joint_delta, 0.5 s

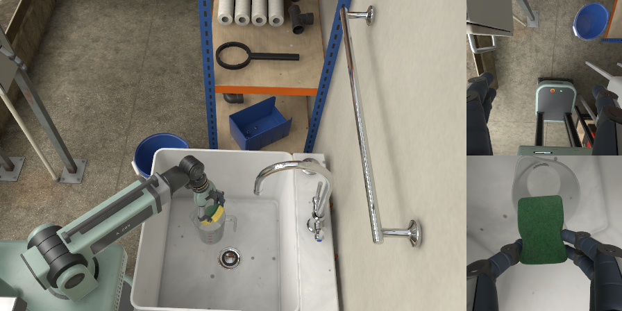R joints 46 86 24 -14 -80 -18, 331 -551 225, -10 -25 -96, 89 -45 2, 44, tips 0 -32 146, 12 29 147, -12 29 147. L joints 0 115 276 0 -115 90, 683 170 536, 0 0 -100, 0 -100 0, 126, tips 0 75 145, 12 -74 147, -12 -74 147. Torso joints 531. Camera -366 -646 1608, 56 2 -83, 4 -100 0

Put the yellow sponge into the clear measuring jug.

R408398499360588704486t500505499i500497500m500496499
